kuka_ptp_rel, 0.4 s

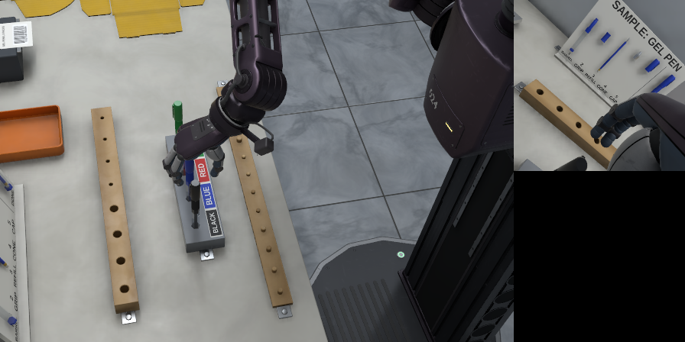R joints 107 27 -115 112 58 -69 98, 517 -37 186, 0 0 -100, 100 -5 0, 45, tips 12 10 104, 20 68 105, 5 68 106, -8 34 56, -17 32 50. Torso joints 672. Base. Camera 670 664 1146, -21 -57 -80, -96 27 6

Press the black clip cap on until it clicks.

PTP_REL {A1 1.19, A2 -0.41, A3 -1.20, A4 0.02, A5 0.62, A6 0.91, A7 0.51}
